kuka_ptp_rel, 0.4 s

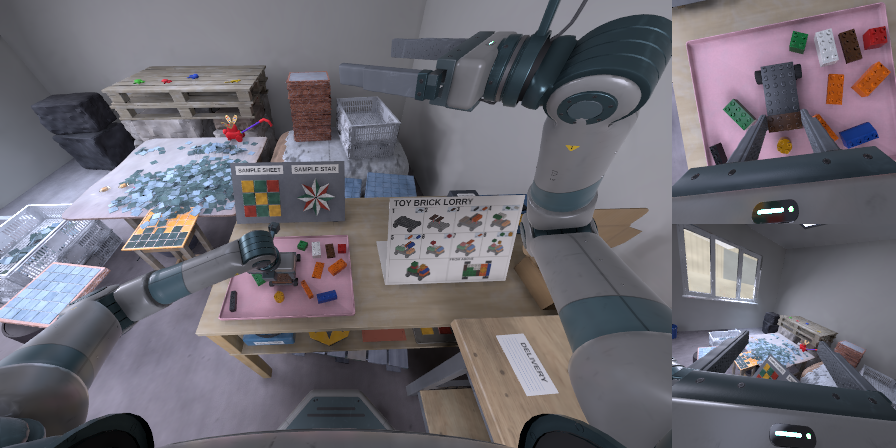R joints 65 30 -19 138 -120 77 28, 552 -60 630, 64 76 -7, 77 -64 9, 128. L joints 40 39 -63 125 -142 99 70, 511 178 56, 30 1 -96, 2 -100 0, 63. Torso joints 807. Head 0 47. Camera 134 0 711, 68 0 -73, 0 -100 0

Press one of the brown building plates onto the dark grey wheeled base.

R: PTP_REL {A1 -0.03, A2 -0.08, A3 -0.11, A4 -0.24, A5 -0.06, A6 -0.09, A7 -0.17}
L: PTP_REL {A1 -0.62, A2 0.07, A3 -0.29, A4 -1.19, A5 -0.42, A6 -1.07, A7 -0.59}
L: GRIP(52.7)
